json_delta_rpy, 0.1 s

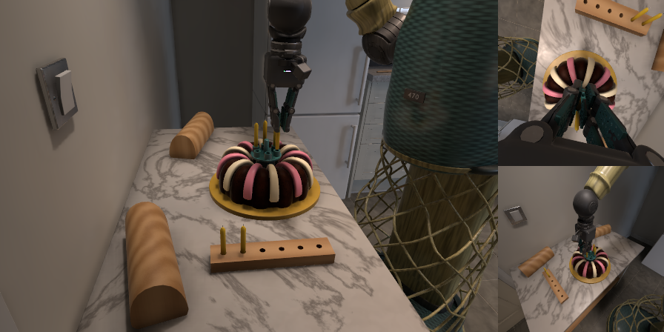R 597 -50 211, 2 0 -100, 92 -39 2, 9. Base. Camera 1012 528 462, -45 -77 -46, -87 49 2

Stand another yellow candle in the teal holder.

{"arm": {"position": {"x": -5.2, "y": -5.2, "z": -3.3}, "grip": 0.06}}
